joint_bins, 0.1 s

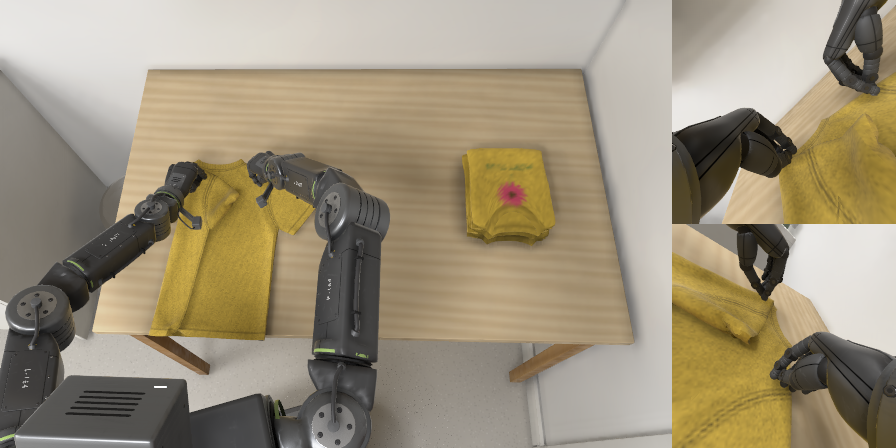R joints 95 24 -143 63 -33 8 153, 671 -181 825, 6 4 -100, 87 49 7, 0, tips 12 46 102, 21 40 103, 3 41 105, -10 42 102, -23 44 92. L joints 74 7 -108 50 4 -16 94, 711 -41 844, 40 -22 -89, -78 43 -46, 0, tips 12 -40 100, 20 -43 106, 3 -39 104, -10 -42 103, -23 -44 92. Torso joints 717. Base. Camera 20 -228 1952, 40 -7 -91, -26 -96 -4

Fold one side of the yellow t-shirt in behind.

127 128 128 128 128 128 128 0 128 128 128 128 128 128 128 128 128 128 128 128 128 128 128 126 127 130 125 126 130 128 0 128 128 128 128 128 128 128 128 128 128 128 128 128 128 128 128 128 128 128
